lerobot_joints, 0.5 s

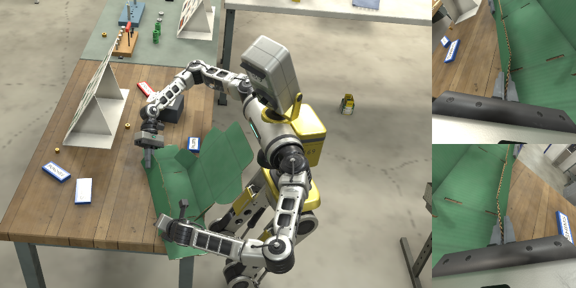R joints 68 62 -83 102 -56 44 -106, 455 -141 892, 15 79 -59, 79 26 55, 2. L joints 70 63 -85 103 -55 43 -106, 454 143 891, 15 -79 -59, -79 26 -55, 2. Torso joints 371. Base. Camera 671 1251 2199, -25 -72 -65, -96 26 7
{"right_j1.pos": 68.1, "right_j2.pos": 62.1, "right_j3.pos": -83.0, "right_j4.pos": 102.4, "right_j5.pos": -55.9, "right_j6.pos": 43.8, "right_j7.pos": -105.7, "right_grip.pos": 2, "left_j1.pos": 69.8, "left_j2.pos": 62.5, "left_j3.pos": -85.2, "left_j4.pos": 102.7, "left_j5.pos": -55.0, "left_j6.pos": 42.8, "left_j7.pos": -106.4, "left_grip.pos": 2, "t1.pos": 371.0, "forward.pos": 0.0, "left.pos": 0.0, "turn_left.pos": 0.0}

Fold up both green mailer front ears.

{"right_j1.pos": 71.0, "right_j2.pos": 56.2, "right_j3.pos": -83.7, "right_j4.pos": 91.5, "right_j5.pos": -48.5, "right_j6.pos": 56.4, "right_j7.pos": -92.2, "right_grip.pos": 0, "left_j1.pos": 72.3, "left_j2.pos": 56.6, "left_j3.pos": -85.7, "left_j4.pos": 91.6, "left_j5.pos": -47.2, "left_j6.pos": 55.5, "left_j7.pos": -93.5, "left_grip.pos": 0, "t1.pos": 370.8, "forward.pos": -0.2, "left.pos": 0.0, "turn_left.pos": 0.0}
